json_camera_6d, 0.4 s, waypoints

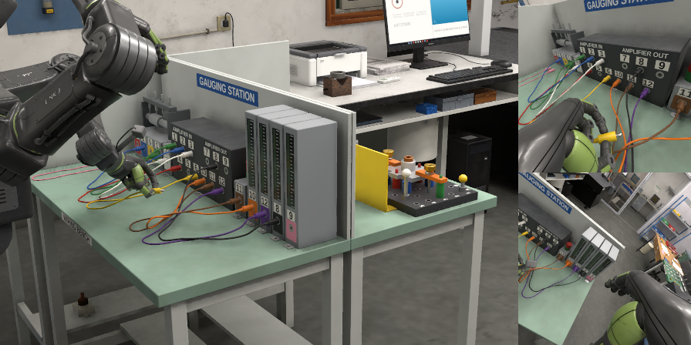R -248 -195 1480, 3 95 31, 85 -19 49, 96, tips 15 -12 123, 21 106 124, 4 106 125, -13 107 122, -28 104 102. L -254 54 1882, 52 80 30, 0 35 -94, 2, tips 18 -35 106, 21 -58 108, 6 -45 63, -10 -42 56, -22 -41 51. Base. Camera 710, -3 -95 -31
{"right": {"position": [-0.248, -0.195, 1.480], "rotation": [-0.528, -0.253, 0.811, 0.849, -0.185, 0.495], "gripper": 0.096, "thumb": [0.015, -0.012, 0.123], "index": [0.021, 0.106, 0.124], "middle": [0.004, 0.106, 0.125], "ring": [-0.013, 0.107, 0.122], "little": [-0.028, 0.104, 0.102]}, "left": {"position": [-0.254, 0.054, 1.882], "rotation": [0.855, -0.486, -0.183, 0.001, 0.354, -0.935], "gripper": 0.002, "thumb": [0.018, -0.035, 0.106], "index": [0.021, -0.058, 0.108], "middle": [0.006, -0.045, 0.063], "ring": [-0.010, -0.042, 0.056], "little": [-0.022, -0.041, 0.051]}, "base": [0.000, 0.000, 0.000]}

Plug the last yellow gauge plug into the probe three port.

{"right": {"position": [-0.249, -0.195, 1.481], "rotation": [-0.528, -0.253, 0.811, 0.849, -0.185, 0.495], "gripper": 0.096, "thumb": [0.015, -0.012, 0.123], "index": [0.021, 0.106, 0.124], "middle": [0.004, 0.106, 0.125], "ring": [-0.013, 0.107, 0.122], "little": [-0.028, 0.104, 0.102]}, "left": {"position": [-0.299, 0.035, 1.915], "rotation": [0.857, -0.507, -0.086, 0.106, 0.339, -0.935], "gripper": 0.000, "thumb": [0.019, -0.043, 0.102], "index": [0.020, -0.049, 0.103], "middle": [0.006, -0.045, 0.063], "ring": [-0.011, -0.043, 0.056], "little": [-0.021, -0.041, 0.052]}, "base": [0.000, 0.000, 0.000]}
